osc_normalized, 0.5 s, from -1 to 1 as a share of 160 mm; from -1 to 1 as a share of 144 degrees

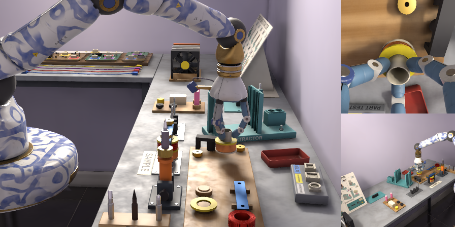R 587 179 88, -1 0 -100, 51 86 -1, 23, tips 0 -20 146, 17 10 146, -16 9 146. Camera 607 -996 525, -13 94 -31, 99 14 0

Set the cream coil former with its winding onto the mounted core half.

[-0.380, 0.501, 0.431, 0.000, -0.003, 0.011, 0.89, 0.000, 0.023, -0.012, -0.025, -0.020, -0.022, 0.030, -0.012, -0.025]
